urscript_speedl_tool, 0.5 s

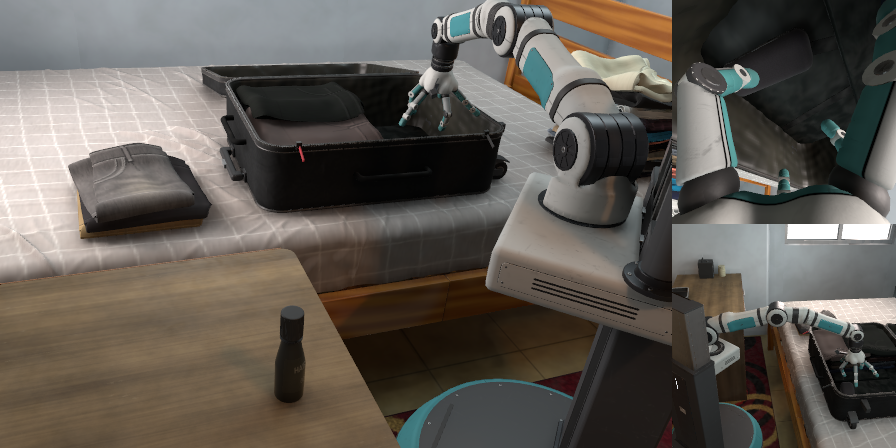R 320 606 1697, 1 99 14, -33 -13 93, 140, tips 0 -56 145, 111 -36 130, 36 50 147, -69 95 129, -117 -38 124. Camera 1354, 4 50 87, 100 -7 0

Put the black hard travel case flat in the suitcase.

speedl(in_tool([0.017, -0.024, 0.051, 0.12, 0.05, 0.85]), a=5)
rq_move(29)
set_thumb([0.000, 0.002, 0.000])
set_index([0.000, 0.000, 0.000])
set_middle([0.000, 0.000, 0.000])
set_ring([0.000, 0.000, 0.000])
set_little([0.000, 0.000, 0.000])
